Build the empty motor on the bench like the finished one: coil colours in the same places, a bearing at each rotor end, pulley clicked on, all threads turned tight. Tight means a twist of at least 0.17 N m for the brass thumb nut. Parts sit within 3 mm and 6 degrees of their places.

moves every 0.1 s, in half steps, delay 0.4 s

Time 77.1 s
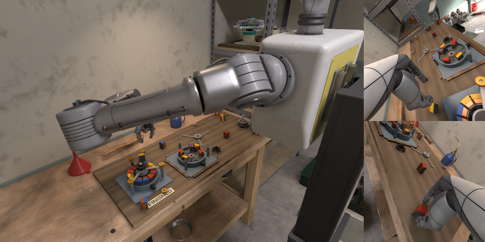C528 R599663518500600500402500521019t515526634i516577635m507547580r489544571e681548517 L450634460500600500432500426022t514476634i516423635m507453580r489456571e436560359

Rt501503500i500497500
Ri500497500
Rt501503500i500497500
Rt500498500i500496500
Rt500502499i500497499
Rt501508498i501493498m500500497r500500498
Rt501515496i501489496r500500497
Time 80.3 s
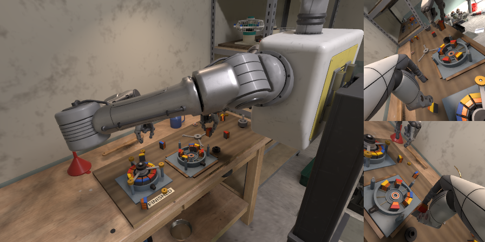C528 R522635473500600500414500551010t516533634i516570635m507548568r489546560e593563534 L449634459500600500432500426022t514476634i516423635m507453580r489456571e436560359

R492524486498502501500t500512496
Rt500512497
R503498501t500512497
Rt500512497
Rt500512497
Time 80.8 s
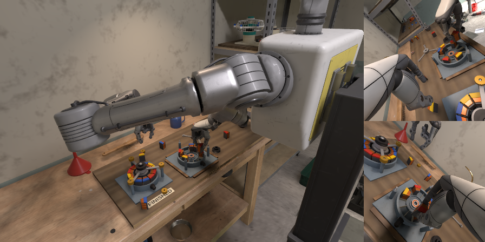C528 R512646457500600500417500556010t516533633i516570635m507548568r489546560e573578521 L449634459500600500432500426022t514476634i516423635m507453580r489456571e436560359

Rt500512497
Rt500512496
R505498502t500512496
Rt499512496
Rt499512497
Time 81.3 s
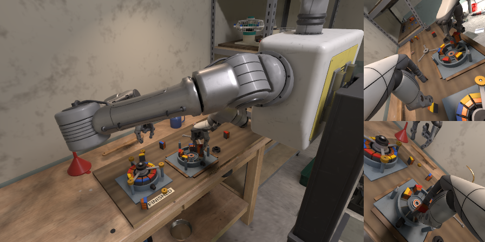C528 R512646457500600500418500557010t516533634i516570635m507548568r489546560e573579520 L449634459500600500432500426022t514476634i516423635m507453580r489456571e436560359

Rt499512497
Rt499512497
R503500501501498502500t499512497
R503508501502496503500t499512496
R502516499501494502500t499512496
